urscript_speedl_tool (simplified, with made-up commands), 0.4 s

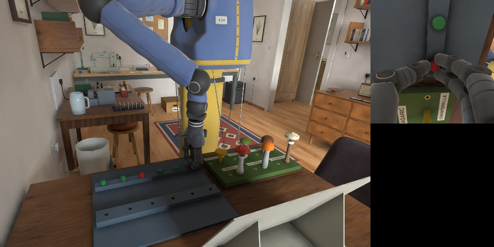R 46 495 815, -1 99 12, -37 -11 92, 4, tips 0 -14 176, 15 13 178, -15 13 178. Base. Camera 1293, 1 36 93, 100 -3 0

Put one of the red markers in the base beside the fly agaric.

speedl(in_tool([-0.001, 0.002, -0.022, 0.00, 0.00, 0.00]), a=5)
rq_move(255)
set_thumb([0.000, 0.000, 0.000])
set_index([0.000, -0.003, 0.000])
set_middle([0.000, -0.003, 0.000])
set_base([0.000, 0.000, 0.000])
